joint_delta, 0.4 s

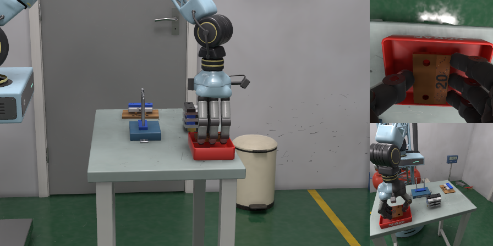R joints -20 38 -34 111 33 40 58, 668 -74 53, 0 0 -100, -4 -100 0, 45, tips 0 -35 176, 30 32 178, 0 33 179, -30 33 178. Torso joints 500. Camera 361 -1657 533, 14 95 -27, 99 -14 1

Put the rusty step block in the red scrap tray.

R513517517503516477487485t500517496i500491498m500491498r500490498
